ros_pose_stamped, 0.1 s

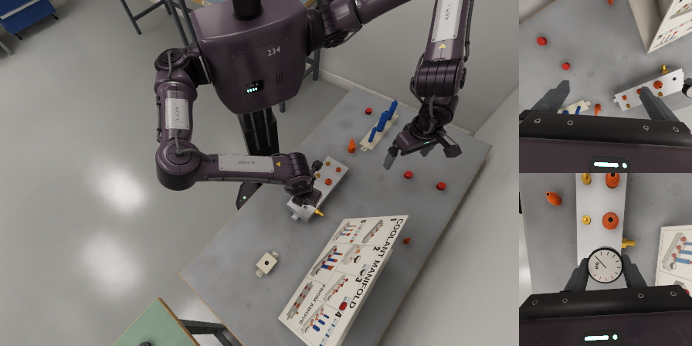R 386 32 987, -15 18 -97, 79 61 0, 49. L 443 319 1154, 0 0 -100, 0 -100 0, 110. Base. Camera 749 -150 1848, -52 6 -85, 31 94 -12
right_pose: {position: {x: 0.3859, y: 0.0325, z: 0.9867}, orientation: {x: -0.437, y: -0.892, z: -0.051, w: 0.107}}
right_gripper: {position: 0.0486}
left_pose: {position: {x: 0.4428, y: 0.3193, z: 1.1541}, orientation: {x: -1.000, y: 0.000, z: 0.001, w: 0.000}}
left_gripper: {position: 0.1100}
base: {forward: 0.0000, left: 0.0000, turn_left: 0.000}

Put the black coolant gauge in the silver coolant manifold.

right_pose: {position: {x: 0.3857, y: 0.0329, z: 0.9600}, orientation: {x: -0.437, y: -0.892, z: -0.050, w: 0.106}}
right_gripper: {position: 0.0370}
left_pose: {position: {x: 0.4425, y: 0.3206, z: 1.1539}, orientation: {x: -1.000, y: 0.000, z: 0.001, w: 0.000}}
base: {forward: -0.0001, left: 0.0002, turn_left: 0.000}
